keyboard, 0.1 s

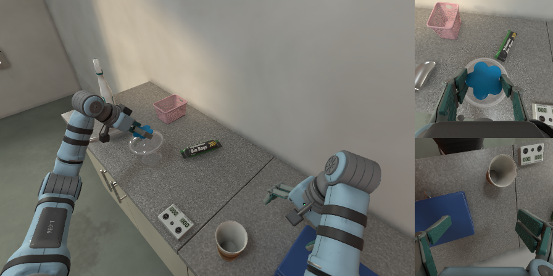R 212 497 247, -14 98 12, -54 -18 82, 120. L -229 511 592, 37 81 46, 79 -2 -61, 65. Camera 707, 2 67 74, 100 -3 0

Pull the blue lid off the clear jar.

R> d5 r1 w1 i1 e3 j2 L> d23 r1 s9 e3 l1 x14
